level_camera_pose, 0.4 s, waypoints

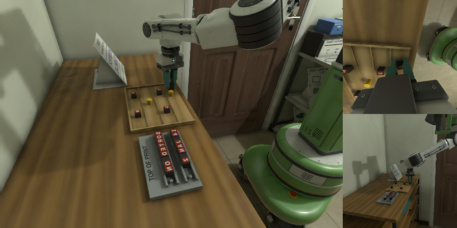R -3 380 733, 0 100 0, 87 0 49, 19. Base. Camera 412, 0 59 81, 100 0 0
R499595433500600500587500549019 B500500500

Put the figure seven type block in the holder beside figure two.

R499592433500600500587500549000
